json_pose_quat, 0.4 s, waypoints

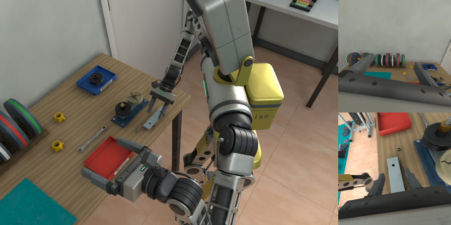R 293 -189 42, 43 57 -70, 80 -60 0, 54. L 393 307 500, 84 -53 -7, -53 -81 -24, 110. Base. Camera 257 646 1069, -2 -63 -77, -100 4 0
{"right": {"position": [0.293, -0.189, 0.042], "rotation": [0.174, -0.825, -0.411, -0.347], "gripper": 0.054}, "left": {"position": [0.393, 0.307, 0.500], "rotation": [0.107, 0.672, -0.288, 0.674], "gripper": 0.110}, "base": [0.000, 0.000, 0.000]}

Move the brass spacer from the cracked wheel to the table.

{"right": {"position": [0.345, -0.238, 0.124], "rotation": [0.146, -0.855, -0.343, -0.360], "gripper": 0.048}}
